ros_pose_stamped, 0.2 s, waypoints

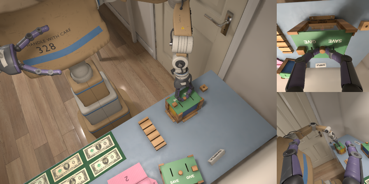R 280 -30 1349, 15 98 -14, 89 -20 -41, 126, tips 0 -74 146, 0 74 147. L 459 392 901, 29 -1 -96, -3 100 -2, 11, tips 0 13 146, 0 -14 146. Base. Camera 800 45 1770, -49 17 -86, 49 87 -11
right_pose: {position: {x: 0.2799, y: -0.0298, z: 1.3491}, orientation: {x: -0.663, y: -0.361, z: -0.397, w: 0.522}}
right_gripper: {position: 0.1261}
right_thumb: {thumb_x: 0.0000, thumb_y: -0.0744, thumb_z: 0.1461}
right_index: {index_x: 0.0000, index_y: 0.0736, index_z: 0.1467}
left_pose: {position: {x: 0.4593, y: 0.3916, z: 0.9006}, orientation: {x: -0.016, y: 0.989, z: -0.008, w: 0.148}}
left_gripper: {position: 0.0109}
left_thumb: {thumb_x: 0.0000, thumb_y: 0.0130, thumb_z: 0.1456}
left_index: {index_x: 0.0000, index_y: -0.0144, index_z: 0.1461}
base: {forward: 0.0000, left: 0.0000, turn_left: 0.000}

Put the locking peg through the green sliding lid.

right_pose: {position: {x: 0.2799, y: -0.0299, z: 1.3491}, orientation: {x: -0.663, y: -0.361, z: -0.398, w: 0.521}}
left_pose: {position: {x: 0.4593, y: 0.3918, z: 0.9006}, orientation: {x: -0.016, y: 0.989, z: -0.008, w: 0.148}}
left_gripper: {position: 0.0114}
left_thumb: {thumb_x: 0.0000, thumb_y: 0.0151, thumb_z: 0.1457}
left_index: {index_x: 0.0000, index_y: -0.0165, index_z: 0.1461}
